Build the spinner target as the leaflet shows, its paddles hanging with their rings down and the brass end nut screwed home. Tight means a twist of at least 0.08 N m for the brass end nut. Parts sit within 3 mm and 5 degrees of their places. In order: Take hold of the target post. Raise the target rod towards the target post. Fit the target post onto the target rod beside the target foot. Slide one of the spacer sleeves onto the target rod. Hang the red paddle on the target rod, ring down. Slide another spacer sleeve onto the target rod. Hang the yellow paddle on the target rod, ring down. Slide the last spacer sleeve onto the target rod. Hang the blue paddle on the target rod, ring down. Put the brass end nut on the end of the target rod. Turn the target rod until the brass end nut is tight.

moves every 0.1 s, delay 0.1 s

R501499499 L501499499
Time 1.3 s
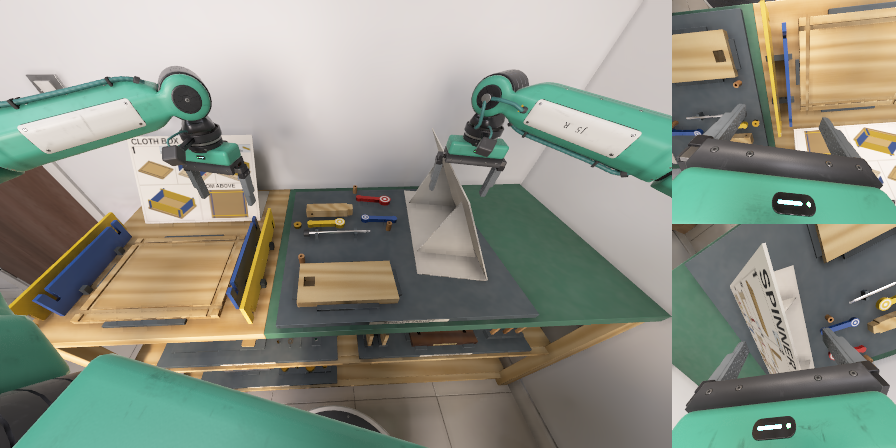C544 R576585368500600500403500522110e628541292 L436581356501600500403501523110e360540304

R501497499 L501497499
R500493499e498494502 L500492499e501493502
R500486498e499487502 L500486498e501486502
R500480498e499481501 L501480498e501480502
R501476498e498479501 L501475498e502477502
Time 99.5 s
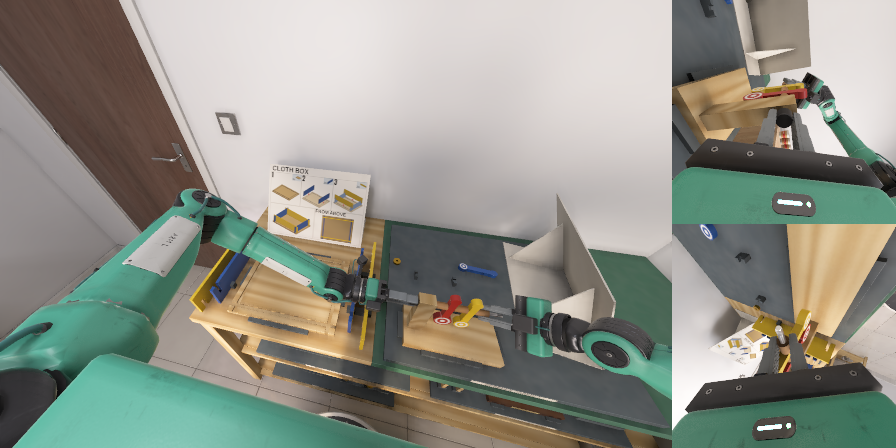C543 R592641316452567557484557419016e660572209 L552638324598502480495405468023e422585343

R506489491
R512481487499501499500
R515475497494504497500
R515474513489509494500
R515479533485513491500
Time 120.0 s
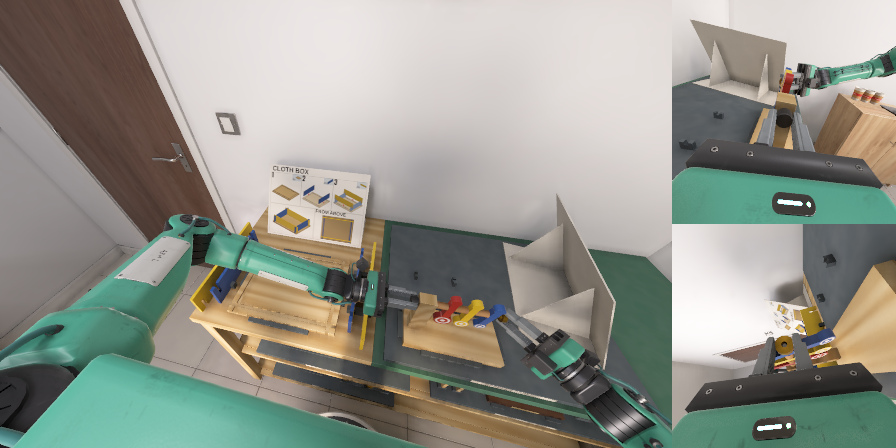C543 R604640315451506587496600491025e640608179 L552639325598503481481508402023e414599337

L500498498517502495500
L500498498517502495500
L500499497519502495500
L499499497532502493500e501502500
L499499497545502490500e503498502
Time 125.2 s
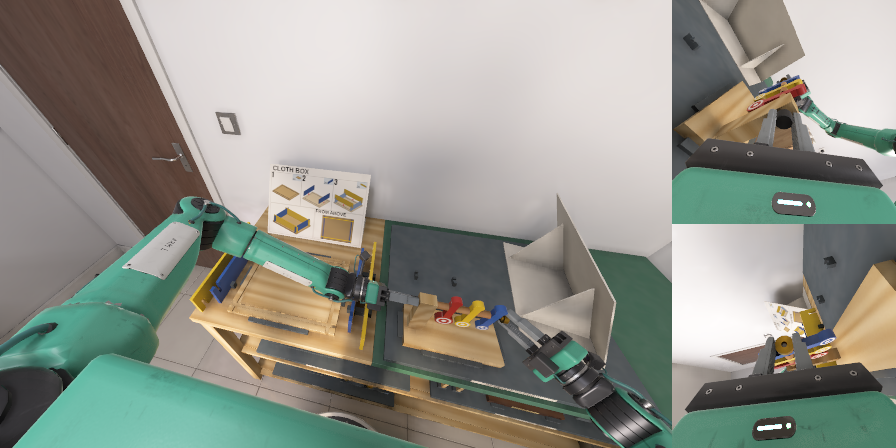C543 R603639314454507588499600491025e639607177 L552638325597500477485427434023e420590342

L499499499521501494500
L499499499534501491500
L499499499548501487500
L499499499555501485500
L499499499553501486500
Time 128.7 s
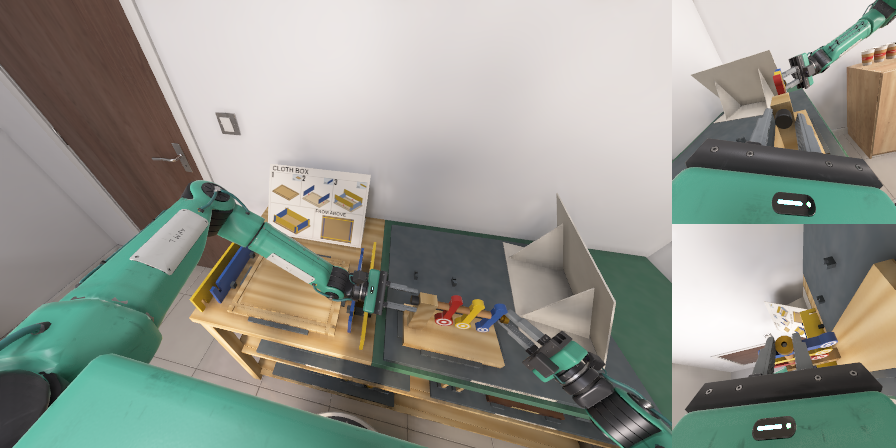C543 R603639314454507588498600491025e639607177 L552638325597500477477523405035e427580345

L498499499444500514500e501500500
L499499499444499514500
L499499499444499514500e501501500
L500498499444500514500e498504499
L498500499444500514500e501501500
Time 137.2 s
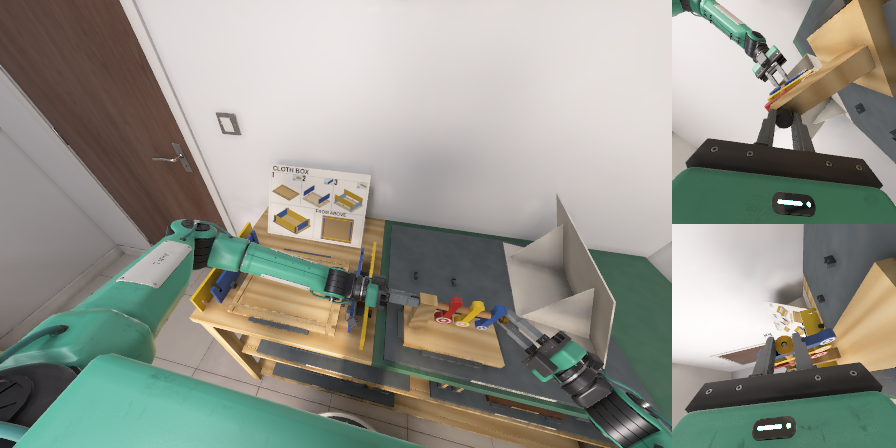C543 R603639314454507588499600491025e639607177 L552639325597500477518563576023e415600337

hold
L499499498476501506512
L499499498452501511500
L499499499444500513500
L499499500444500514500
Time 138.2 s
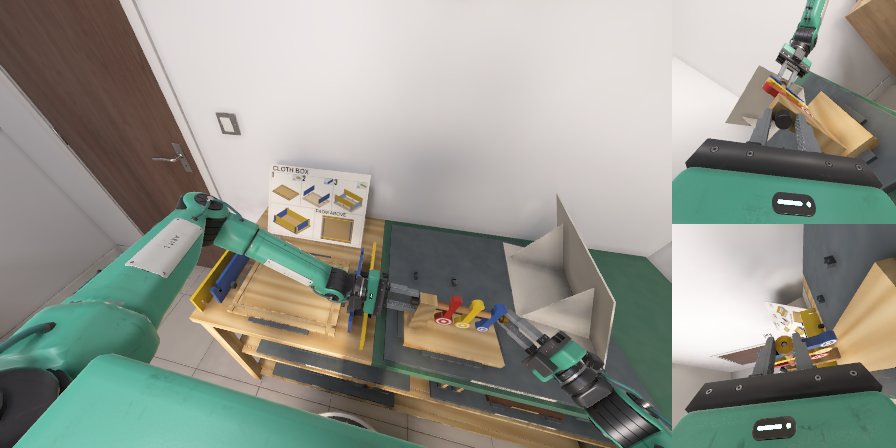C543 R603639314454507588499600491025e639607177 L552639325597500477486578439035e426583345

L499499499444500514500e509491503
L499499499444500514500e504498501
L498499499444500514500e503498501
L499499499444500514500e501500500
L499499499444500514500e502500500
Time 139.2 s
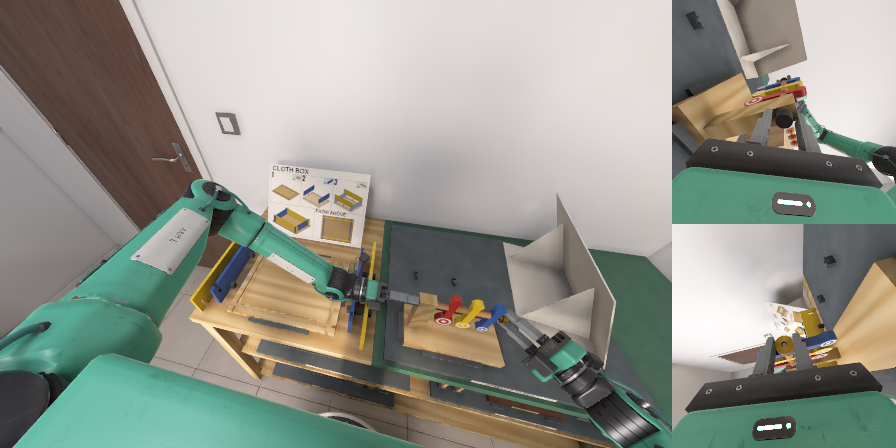C543 R603639314454507588498600491025e639607177 L552638325597499477493403475035e428580345

L498499499448500513500e501500500
L499499499467500508500
hold
hold
hold
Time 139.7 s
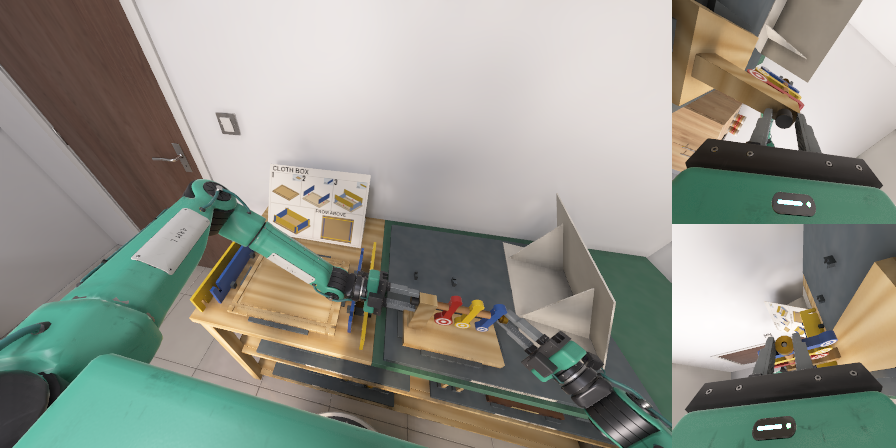C543 R603639314454507588498600491025e639607177 L552639325597499477508407535035e428580346

L499499499524500494482
L499499499547500488500
L498499499556500486500
L498499499556500486500
L499499499556500485492e485524491
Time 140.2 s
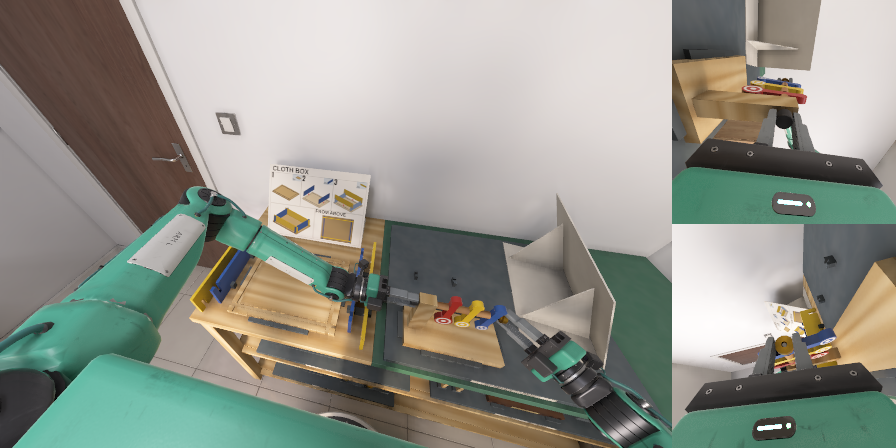C543 R603639314454507588499600491025e639607177 L552639325597500477493405469023e423587343

L499498499556500485500
L499498499556501485500
L499498499556501484500
L499499498556501484500
L499499498556501485500e495512494
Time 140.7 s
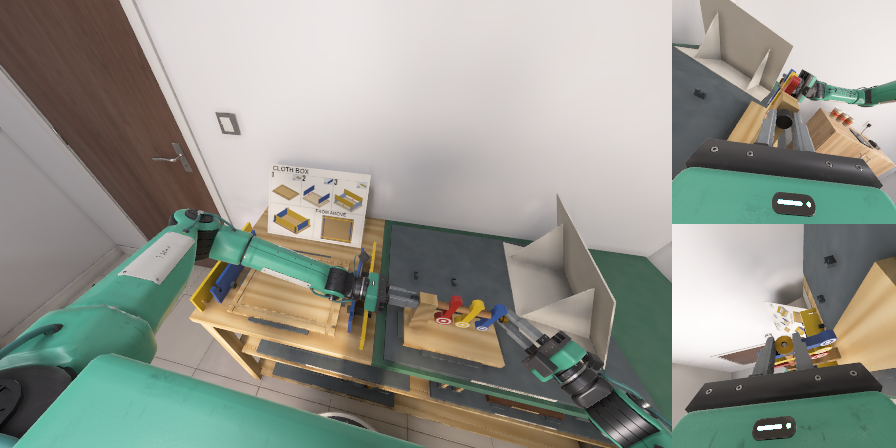C543 R603639314454507588498600491025e639607177 L552638325597500477478486404023e415599337

L498499498556501485500e500502499
L499499498556501486500e502499501
L499499499556501486500e502499501
L499499499556501486500e502497502
L498499499557501486500e503497502
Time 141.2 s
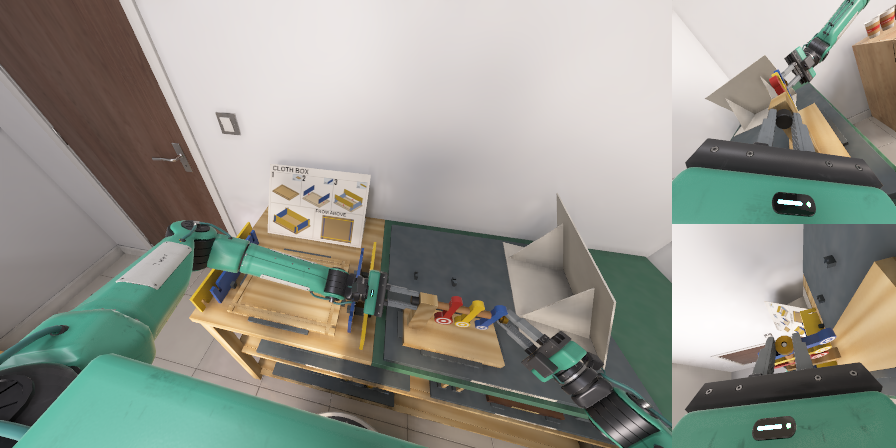C543 R603639314454507588498600491025e639607177 L552639325597499478488582444023e415601337

L499499499557501486500e502497502
R499498499 L499499499556501486500e502496502
L499499498556500486500e501498501
L499499498556500486500e500500500
L499499499553500487500e500500500
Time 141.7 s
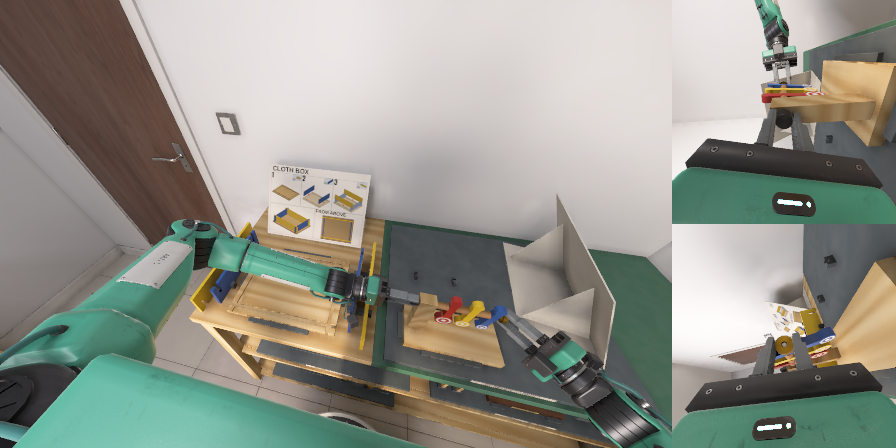C543 R603639314454507588498600491025e639607177 L552639325597499477511588545023e415601337

L499499499533500492500
L499499499512500497500
hold
L499499499500501499500
hold
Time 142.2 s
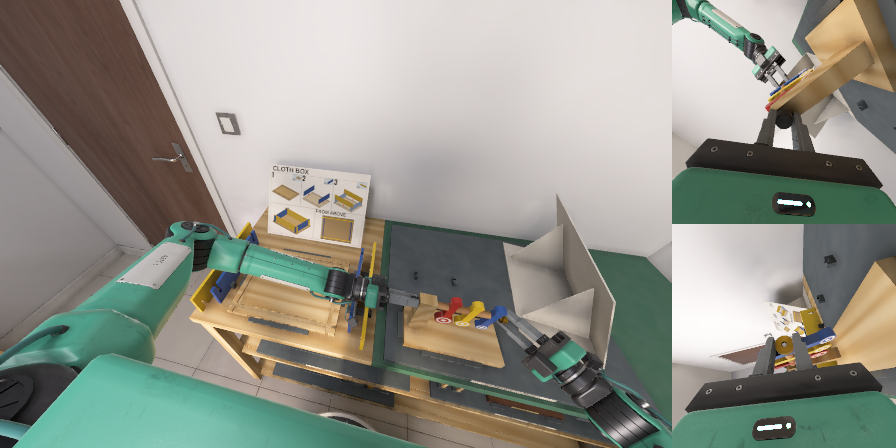C543 R603639314454507588498600491025e639607177 L552639325597500477518562576023e414601336

hold
L499499499476500506512
L498499499452500512500
L499499499444501513500
L499499499444500513500
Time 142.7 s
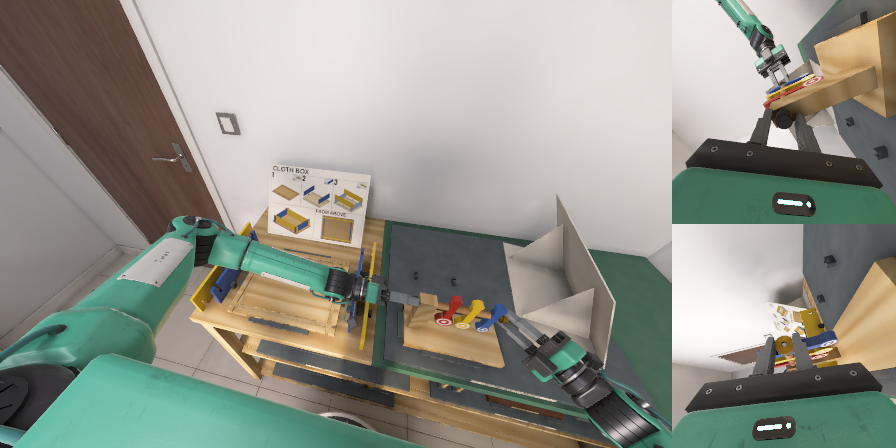C543 R603639314454507588498600491025e639607177 L552639325597500477510591540035e418595340

L499499499444500514500
L498499499444501514500
L498499499444500514500
L499499499444500514500
L499499499444500514500e517480507
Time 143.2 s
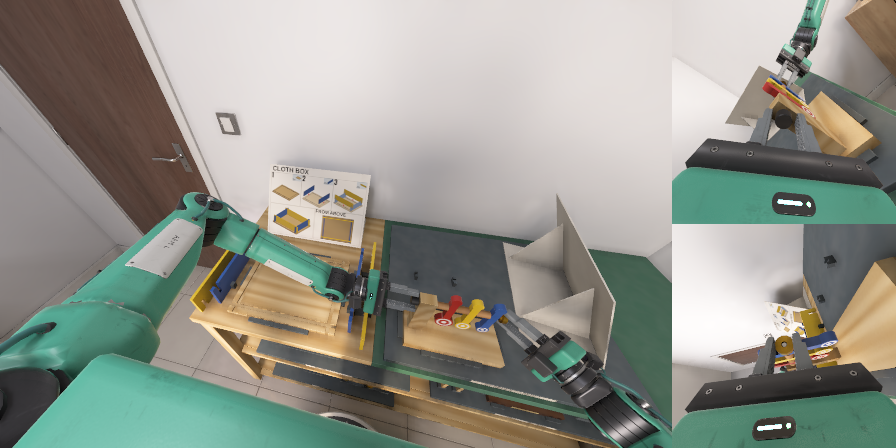C543 R603639314454507588498600491025e639607177 L552639325597499477486578439035e425584344

L499499499444500514500e513485505
L499499499444500514500e506494502
L499499499444500514500e500500500
R498498499 L498499500444500514500e501500500
L498499500444500514500e501500500
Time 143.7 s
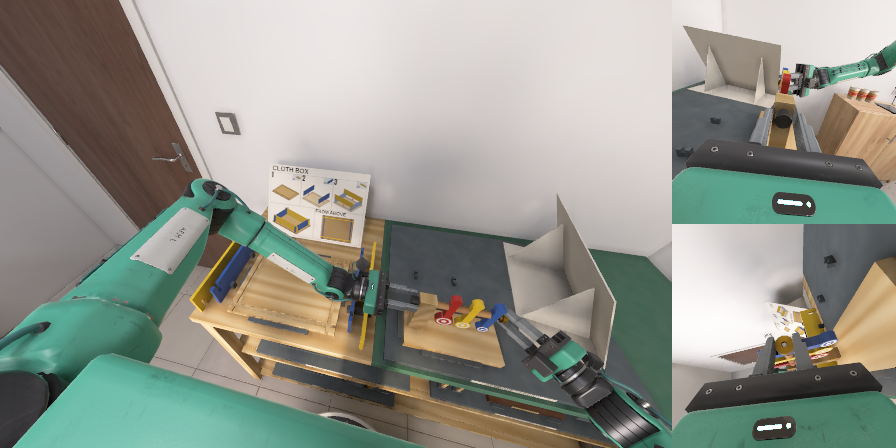C543 R603639314454507588499600491025e639607177 L552638325597500477477479405035e428580346

L499499499444500514500e498504499
L499499499444500514500e501501500
L499499499444500514500e503497501
L499499499444500514500e501500500
L499499499444500514500e501500500
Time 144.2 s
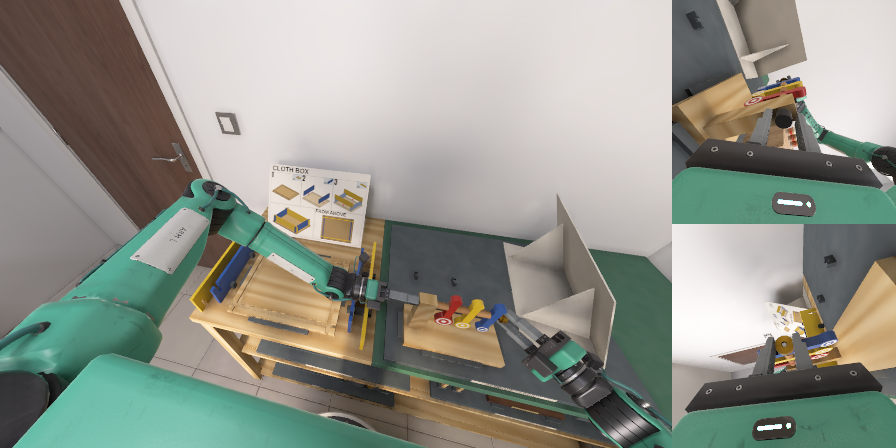C543 R602639314454507588499600491025e639607177 L552638325597499476493403475035e428580345

L499499499447500513500e500501500
L499499499468500508500
L499499499489500503500
hold
hold
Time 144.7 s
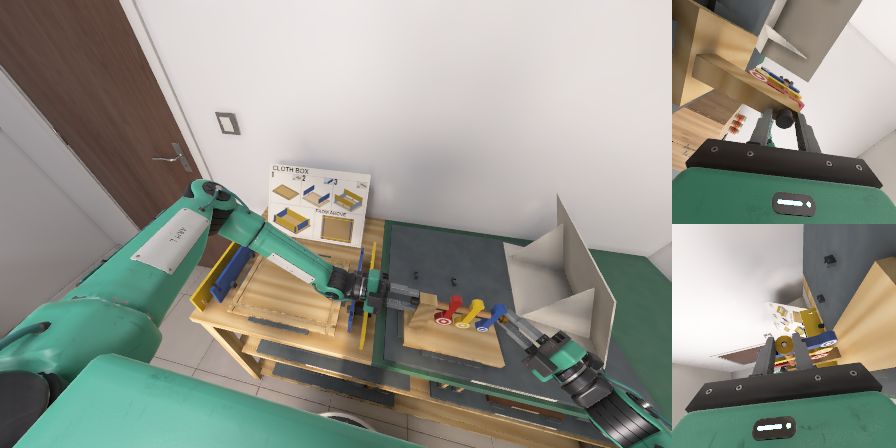C543 R603639314454507588499600491025e639607177 L552638325597499476508407535035e428580346

L498499499521500495483
L498499499541500490500
L499499499548500488500
L499499499549500487500
L499499499549500487500
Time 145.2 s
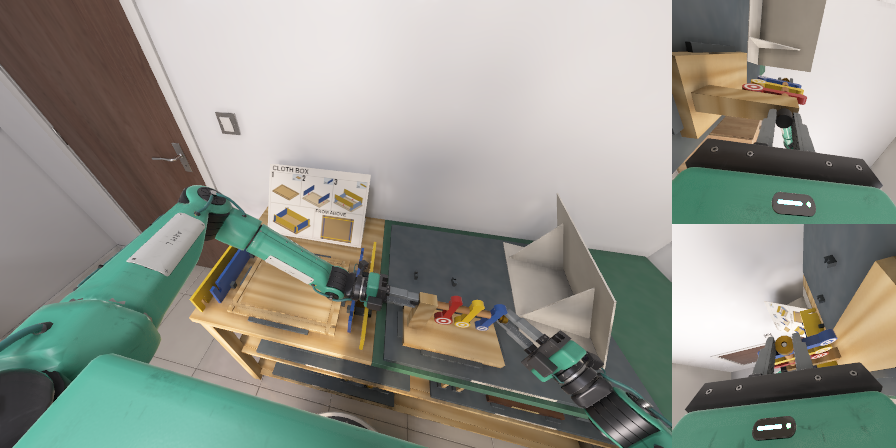C543 R603639314454507588498600491025e639607177 L552638325597500477495403478023e423586344

L499499499546500487492
L499499499535500490500e491517493
L499498499523500493500
L499498499517500495500
L500498499516501495500
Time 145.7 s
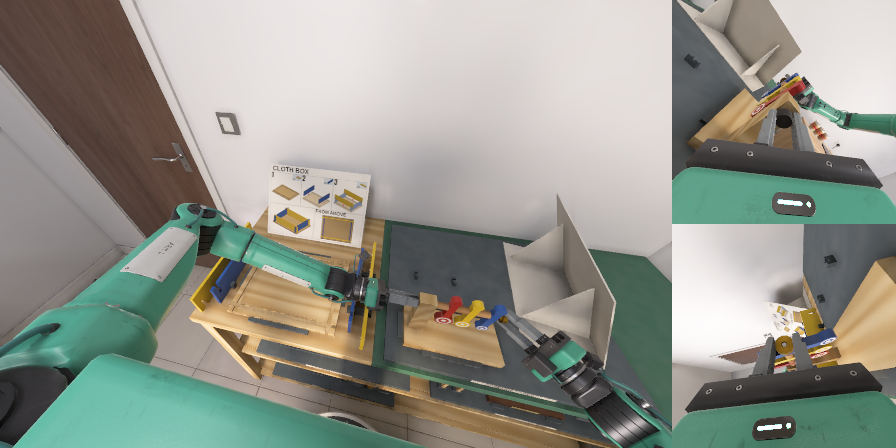C543 R603639314454507588499600491025e639607177 L552639325597501477482439422023e418593340

L499498499516501495500
R499499499500500500500 L499498498518501494500
L499498498529501491500
L499498498541501488500
L499498498547501487500e496513494
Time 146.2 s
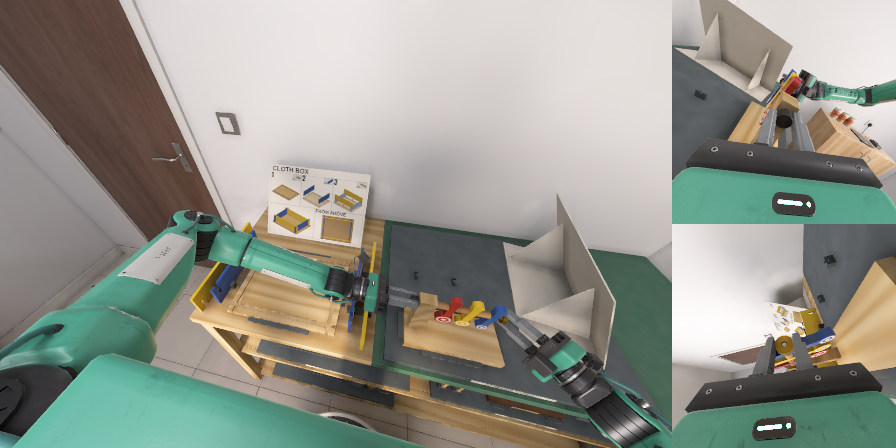C543 R603639314454507588498600491025e639607177 L552639325597500477478481404023e415599338

L499499498549501487500e500505498
L499499499549501487500e503499501
L499499499549501487500e503496502
L499499499549501488500e503497502
L499499498548501489500e502499501
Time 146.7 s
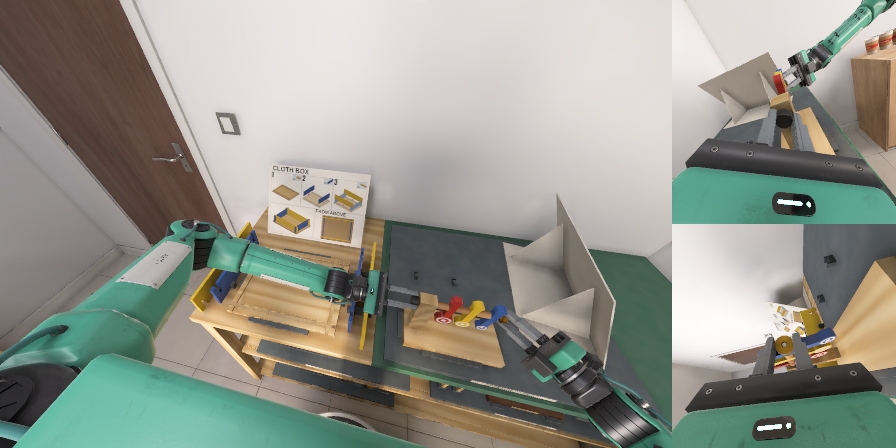C543 R603639314454507588498600491025e639608177 L552639325597499478484569430023e415600337

L499499498540501490500e501499501
L499499498532501492500e503497502
R498498500 L499499499530501493500e503495503
L499499499529501493500e502497502
L499499499528501493500e502498502
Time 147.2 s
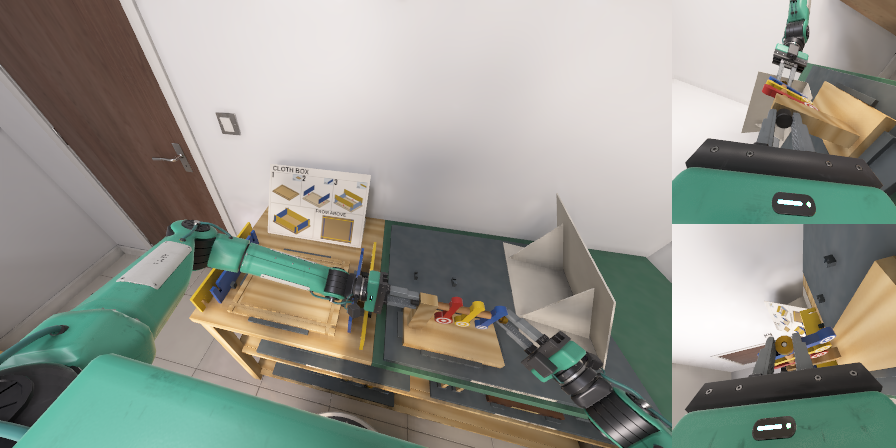C543 R602639314454507588498600491025e639607177 L552638325597499477499600491023e415600337

L499499499529500493500e502499501
L500499498529500493500e502500500
L500499498528500493500e502500500
L499499499529501493500e503498502
L499499499529501493500e502500501
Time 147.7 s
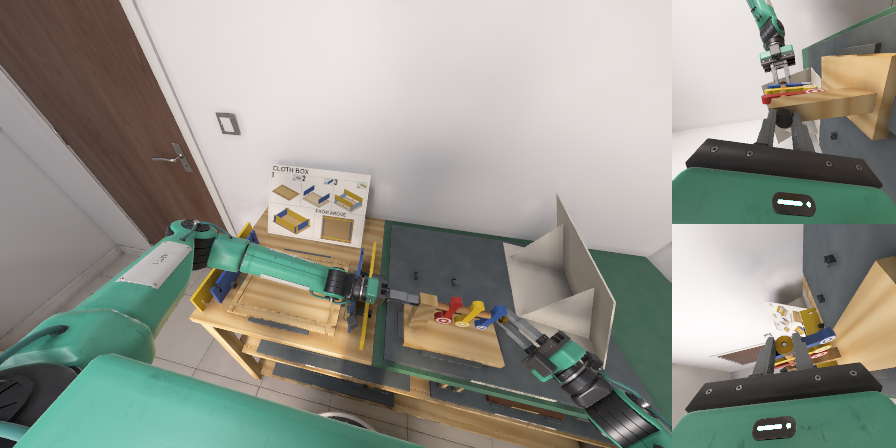C543 R602639314454507588499600491025e639607177 L552639325597500477510589544023e415600337

L500499499528500492500e502500501
L499499498526500493500
L499499499517501495500e502499501
L500499499506501498500
hold
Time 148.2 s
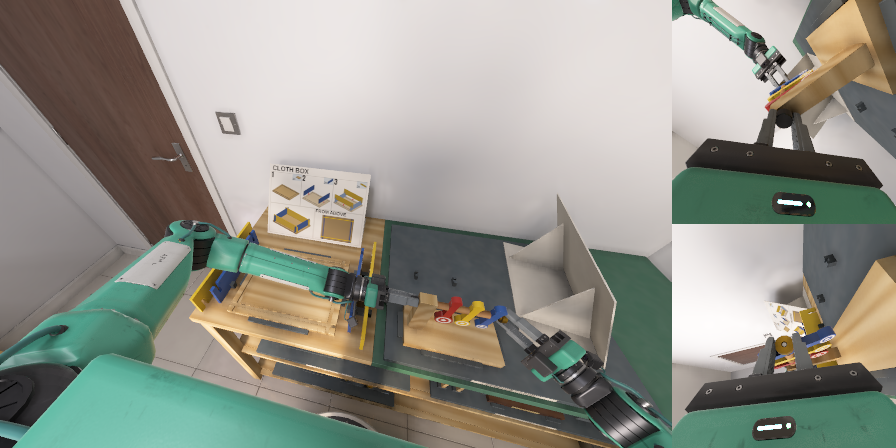C543 R602639314454507588499600491025e639607177 L552638325597500477518562576023e415600337

hold
L499499498477500505512
L499499498454500511500
L499499499446501513500
L499499500445500514500
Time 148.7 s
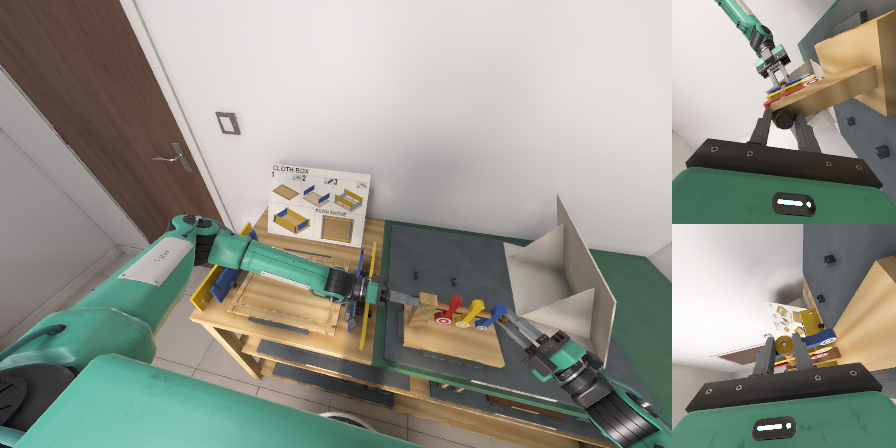C543 R602639314454508588499600491025e639607177 L552638325597499477510590542035e418594340

L499499500445500514500
L498499499446500513500
L498499499446500513500
L499499499446500514500e517477508
L499499499446500514500
